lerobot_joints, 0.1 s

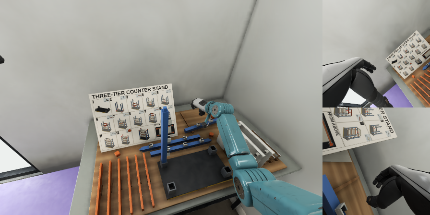R joints 33 15 9 77 23 -47 -40, 652 -393 945, 43 -25 -86, 88 31 35, 36, tips 15 22 124, 21 73 126, 4 72 125. L joints 115 45 -55 108 86 -115 59, 418 220 1355, 0 0 -100, -100 0 0, 96, tips 15 12 123, 21 -106 124, 4 -106 125. Torso joints 368. Base. Head -16 38. Camera 131 -24 1438, 76 -22 -61, -27 -96 0
{"right_j1.pos": 33.1, "right_j2.pos": 15.4, "right_j3.pos": 9.1, "right_j4.pos": 76.8, "right_j5.pos": 23.5, "right_j6.pos": -47.4, "right_j7.pos": -39.6, "right_grip.pos": 37, "right_thumb_x.pos": 15.0, "right_thumb_y.pos": 21.8, "right_thumb_z.pos": 124.1, "right_index_x.pos": 21.2, "right_index_y.pos": 72.6, "right_index_z.pos": 125.5, "right_middle_x.pos": 4.2, "right_middle_y.pos": 72.4, "right_middle_z.pos": 125.3, "left_j1.pos": 115.1, "left_j2.pos": 45.1, "left_j3.pos": -55.1, "left_j4.pos": 108.4, "left_j5.pos": 85.5, "left_j6.pos": -115.1, "left_j7.pos": 58.8, "left_grip.pos": 100, "left_thumb_x.pos": 15.2, "left_thumb_y.pos": 12.0, "left_thumb_z.pos": 123.1, "left_index_x.pos": 21.2, "left_index_y.pos": -105.7, "left_index_z.pos": 124.2, "left_middle_x.pos": 4.1, "left_middle_y.pos": -106.2, "left_middle_z.pos": 125.3, "t1.pos": 368.4, "forward.pos": 0.0, "left.pos": 0.0, "turn_left.pos": 0.0, "pan.pos": -15.9, "tilt.pos": 37.9}

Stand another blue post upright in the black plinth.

{"right_j1.pos": 38.4, "right_j2.pos": 17.6, "right_j3.pos": 11.3, "right_j4.pos": 68.5, "right_j5.pos": 23.7, "right_j6.pos": -57.9, "right_j7.pos": -34.4, "right_grip.pos": 37, "right_thumb_x.pos": 15.1, "right_thumb_y.pos": 21.7, "right_thumb_z.pos": 124.1, "right_index_x.pos": 21.2, "right_index_y.pos": 72.7, "right_index_z.pos": 125.6, "right_middle_x.pos": 4.2, "right_middle_y.pos": 72.0, "right_middle_z.pos": 125.3, "left_j1.pos": 115.1, "left_j2.pos": 45.0, "left_j3.pos": -55.1, "left_j4.pos": 108.3, "left_j5.pos": 85.5, "left_j6.pos": -115.1, "left_j7.pos": 58.8, "left_grip.pos": 100, "left_thumb_x.pos": 15.2, "left_thumb_y.pos": 12.0, "left_thumb_z.pos": 123.1, "left_index_x.pos": 21.2, "left_index_y.pos": -105.7, "left_index_z.pos": 124.2, "left_middle_x.pos": 4.1, "left_middle_y.pos": -106.2, "left_middle_z.pos": 125.3, "t1.pos": 368.4, "forward.pos": 0.0, "left.pos": -0.3, "turn_left.pos": 0.0, "pan.pos": -15.9, "tilt.pos": 37.9}
